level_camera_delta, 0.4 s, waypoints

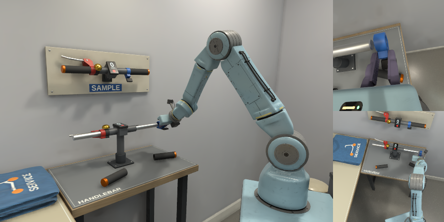R -4 248 1104, -51 60 62, 77 0 64, 18. Base. Camera 410, 0 16 99, 100 -2 0

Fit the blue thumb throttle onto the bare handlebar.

R437500447501500500482 B500500500
